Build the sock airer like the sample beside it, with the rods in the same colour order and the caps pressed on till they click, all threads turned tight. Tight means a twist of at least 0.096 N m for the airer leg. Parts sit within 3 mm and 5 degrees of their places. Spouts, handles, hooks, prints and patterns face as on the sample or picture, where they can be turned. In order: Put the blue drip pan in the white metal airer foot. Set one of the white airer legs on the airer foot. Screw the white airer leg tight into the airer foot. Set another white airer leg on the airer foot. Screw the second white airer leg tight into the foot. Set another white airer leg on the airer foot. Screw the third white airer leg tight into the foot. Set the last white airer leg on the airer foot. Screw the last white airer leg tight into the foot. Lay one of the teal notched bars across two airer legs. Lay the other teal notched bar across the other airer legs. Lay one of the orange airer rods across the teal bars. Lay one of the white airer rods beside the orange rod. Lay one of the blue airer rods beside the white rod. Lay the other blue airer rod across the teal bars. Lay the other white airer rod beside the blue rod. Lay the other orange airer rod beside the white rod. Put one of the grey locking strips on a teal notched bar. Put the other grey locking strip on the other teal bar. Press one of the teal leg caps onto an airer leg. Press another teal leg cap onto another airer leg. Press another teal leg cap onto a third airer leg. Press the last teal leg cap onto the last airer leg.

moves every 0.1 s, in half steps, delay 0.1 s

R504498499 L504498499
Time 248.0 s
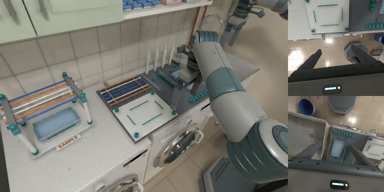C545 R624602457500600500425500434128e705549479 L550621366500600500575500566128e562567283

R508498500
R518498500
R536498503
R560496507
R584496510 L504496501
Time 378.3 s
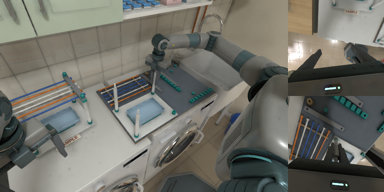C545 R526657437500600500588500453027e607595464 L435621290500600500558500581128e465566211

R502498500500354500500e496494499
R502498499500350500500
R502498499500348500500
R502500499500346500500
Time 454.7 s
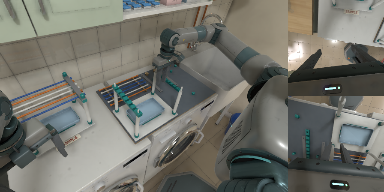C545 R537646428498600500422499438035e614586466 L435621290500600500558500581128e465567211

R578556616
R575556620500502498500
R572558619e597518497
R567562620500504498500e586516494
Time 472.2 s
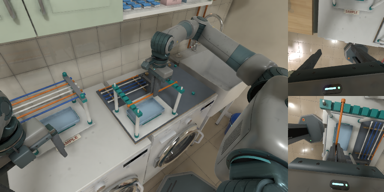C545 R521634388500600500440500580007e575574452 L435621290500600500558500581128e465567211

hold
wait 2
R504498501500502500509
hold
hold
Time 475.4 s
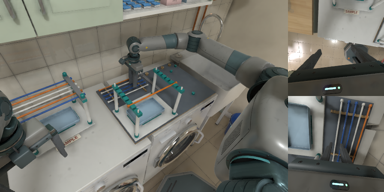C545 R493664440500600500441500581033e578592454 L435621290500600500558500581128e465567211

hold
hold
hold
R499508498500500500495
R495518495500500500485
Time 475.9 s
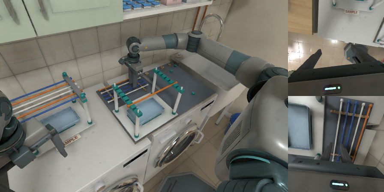C545 R493665440500600500441500581028e577593454 L435621290500600500558500581128e465567211

R488540489
R483556485
R480566483
R482568483
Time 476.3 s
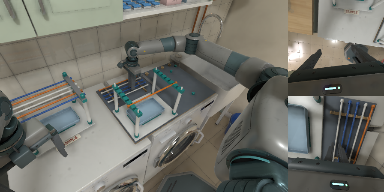C545 R490672438501600500441501581018e574597452 L435621290500600500558500581128e465567211

R485556486
R488542489
R493524494
hold
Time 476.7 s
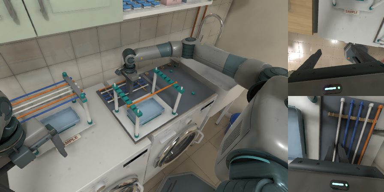C545 R488680436501600500441500581018e571601450 L435621290500600500558500581128e465567211

hold
hold
R504500499500500500490
hold
hold
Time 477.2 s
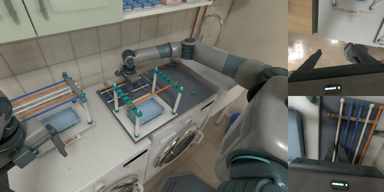C545 R488681436501600500441501581007e571601449 L435621290500600500558500581128e465567211

R501498502500500502497
hold
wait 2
R501488502
R501474502
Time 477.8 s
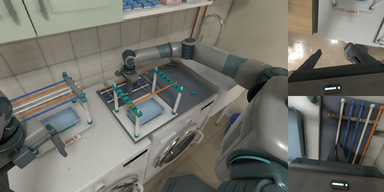C545 R488681436500600500441500581007e571601449 L435621289500600500558500581128e465567211

R504446499503500503500
R506420493505500503500
R510392486512500509500
R515376479517500513500
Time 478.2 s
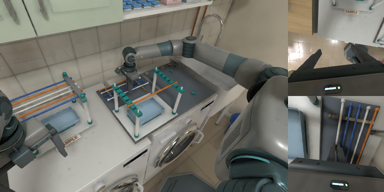C545 R488673436499600502441498581007e573596451 L435621290500600500558500581128e465567211

R518364476522500518500
R522362470526500519500
R522362468526500519500
R525362465523500516500
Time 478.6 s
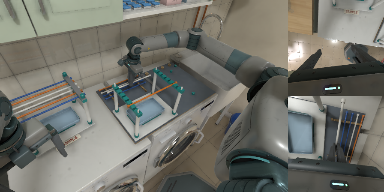C545 R490652432489598514442482579007e577584454 L435621290500600500558500581128e465567211

R527364459516500512500
R532368452
R539384444500500500500
R547404433493500494500
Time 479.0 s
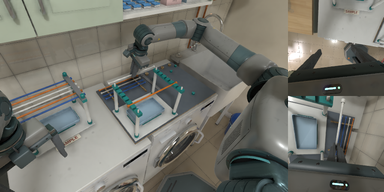C545 R494631425483596523443472577007e578572454 L435621290500600500558500581128e465567211

R559438418486500488500
R571468404481500485500
R580498392476500480500e493496496
R583518389474500479500
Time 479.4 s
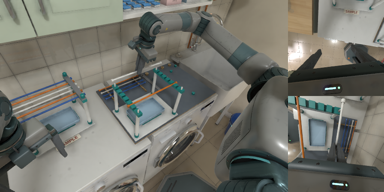C545 R503621412488598516442480579007e578568453 L435621290500600500558500581128e465567211

R577532396474500479500
R565540411478500482500
R546540439484500488500
R529536466489500493500
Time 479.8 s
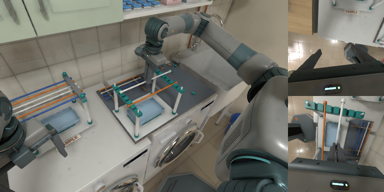C545 R514626396498600504441496580007e576571452 L435621290500600500558500581128e465567211

R514524485
hold
hold
hold
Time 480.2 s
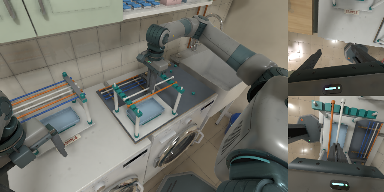C545 R516630393500600500441500581007e576574453 L435621290500600500558500581128e465567211

R504500501
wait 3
R504500501
R504502501
R504508501
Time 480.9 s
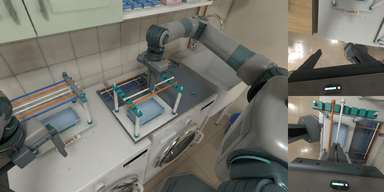C545 R516630393500600500441500580007e576574453 L435621290500600500558500581128e465567211

R504512501
R504516501
R504516501
hold
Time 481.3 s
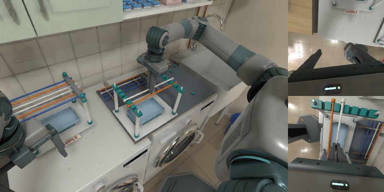C545 R516632394500600500441500580007e576575453 L435621290500600500558500581128e465567211

hold
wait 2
R502498500500500500509
hold
hold
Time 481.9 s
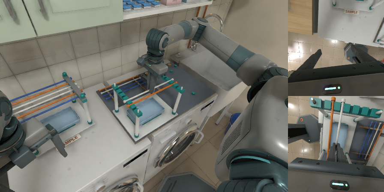C545 R516633394500600500441500580007e576576453 L435621290500600500558500581128e465567211

hold
hold
hold
hold
hold
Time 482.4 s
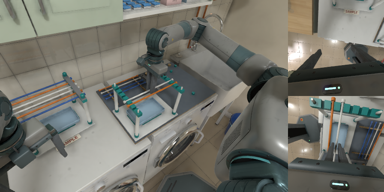C545 R516633394500600500441500580016e576576453 L435621290500600500558500581128e465567211

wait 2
R504488499
R502476500
R497464512
R489462526
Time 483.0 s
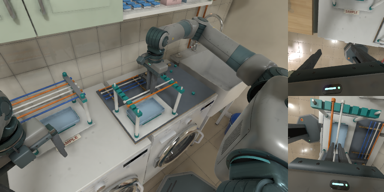C545 R516631394500600500441500580016e576574453 L435621290500600500558500581128e465567211

R479478552502500500500
R467502574501500502505
R459536593503500503500
R454564602503500503505
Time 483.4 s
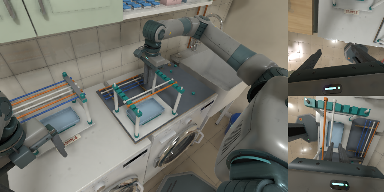C545 R511630404500600501441499580021e579575454 L435621289500600500558500581128e465567211

R453582608
R452588612501500502504e512546509
R449586613e505546505
R446582617500500502500
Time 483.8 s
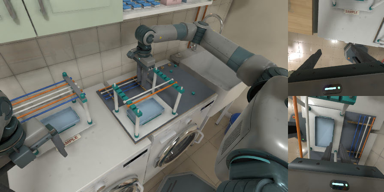C545 R503643421499600501441499580030e581582456 L435621290500600500558500581128e465567211

R445580616500500500500
R443578616500500500500
R445576606500500500500
R451570591500500500503
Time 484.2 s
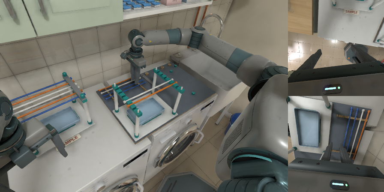C545 R494655438500600500441500580030e578589454 L435621290500600500558500581128e465566211

R464558563
R475546535
R486528513
hold
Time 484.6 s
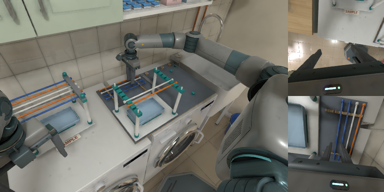C545 R489664447501600500441501581033e574593452 L435621290500600500558500581128e465566211

hold
hold
hold
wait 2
R500506498500500500495
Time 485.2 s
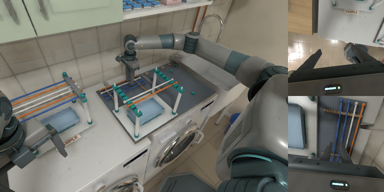C545 R488665446500600500441500580033e573593452 L435621290500600500558500581128e465566211

R497518495500500500485
R488540489
R483558485
R479568485
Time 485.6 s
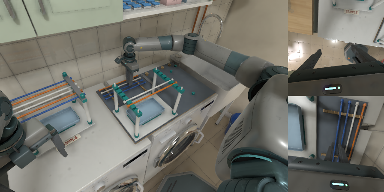C545 R487670445501600500441500580018e571596450 L435621290500600500558500581128e465566211

R480566483500500502500
R485556486
R490542489
hold
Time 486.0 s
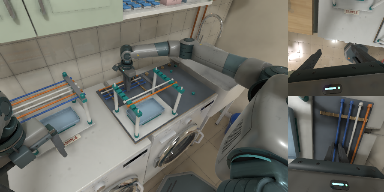C545 R483679443500600500441500580018e568601447 L435621290500600500558500581128e465566211

R499512498
hold
hold
hold
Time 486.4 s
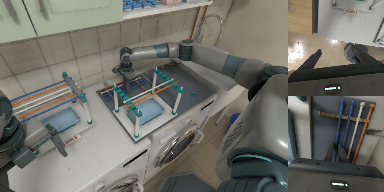C545 R483681443500600500441500580018e568602447 L435621290500600500558500581128e465566211

R502498499500500500490
hold
hold
R501498502500500500497
hold
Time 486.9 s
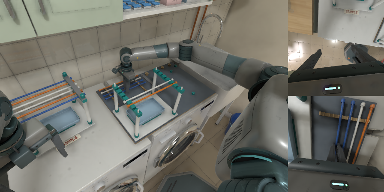C545 R483681442500600500441500580007e568602447 L435621289500600500558500581128e465566211

hold
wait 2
R501486502
R502470500
R505442497503500503500
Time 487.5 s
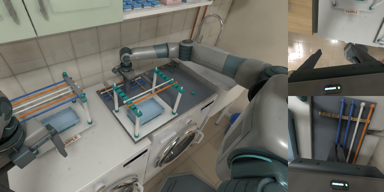C545 R483680442500600500441500580007e568602447 L435621290500600500558500581128e465566211

R511416488507500506500
R520392476514500512500
R528376464519500515500
R533368457524500518500
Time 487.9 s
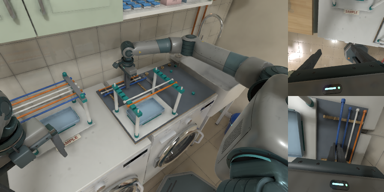C545 R485665439495600506441492580007e572594451 L435621290500600500558500581128e465566211

R535366451526500519500
R535364451524500518500
R535364449523500516500
R538366446516500512500
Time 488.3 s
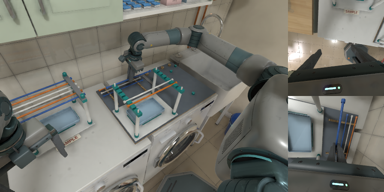C545 R490644432485597520442475578007e577582454 L435621289500600500558500581128e465566211

R542370438
R550380430500500500500
R559394418492500492500
R572422402484498488500e493448488
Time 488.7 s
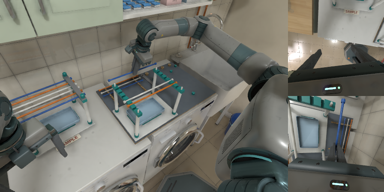C545 R497625421483596523443471577007e578571454 L435621290500600500558500581128e465566211

R581450390481498485500e497448489
R589480382482500483500e497452489
R592502377480500483500e492468490
R595520375480500483500e486490490
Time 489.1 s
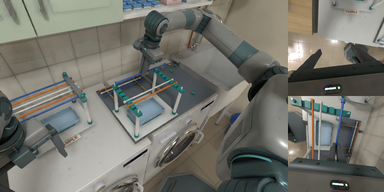C545 R509619404490599514441483579007e578564452 L435621290500600500558500581128e465566211

R592530378480500483500
R583542391479500485500
R570546408483500487500
R548546438486500490500
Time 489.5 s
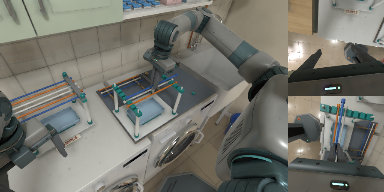C545 R522625386497600504440495580007e575565451 L435621289500600500558500581128e465566211

R529540464
R515526483
hold
hold
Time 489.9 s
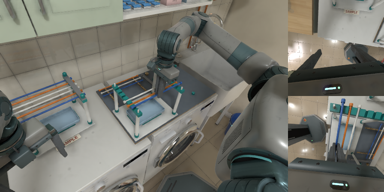C545 R525630382500600501440500580007e574569451 L435621290500600500558500581128e465566211

hold
R504500501
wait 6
R501506502
R501512502
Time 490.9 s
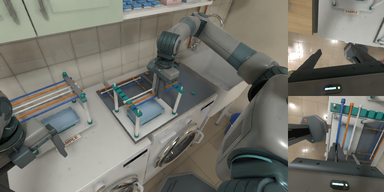C545 R525630381500600500440500580007e574569451 L435621290500600500558500581128e465566211

R501518502
R504518501
hold
hold
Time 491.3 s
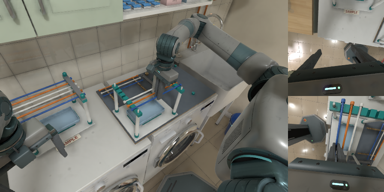C545 R525633382500600500440500580007e574571451 L435621290500600500558500581128e465566211

R502502500
hold
hold
hold
R504498501500502500509
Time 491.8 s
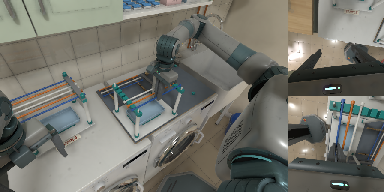C545 R525634382500600500440500580007e573572451 L435621290500600500558500581128e465566211

hold
hold
hold
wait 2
R502488499
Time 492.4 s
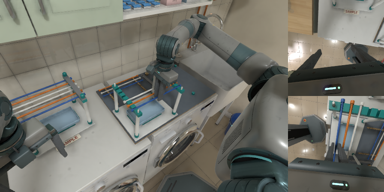C545 R525634382500600500441500581016e574572451 L435621290500600500558500581128e465566211

R502476500
R495462511
R489456526
R472458555501500502500
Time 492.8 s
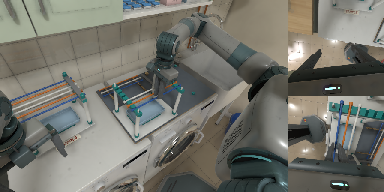C545 R524629383500600500441500581016e574569451 L435621289500600500558500581128e465566211

R457468582503500503503e528488513
R445492604503500503500e531506518
R438514617505500503503e527516517
R437540620
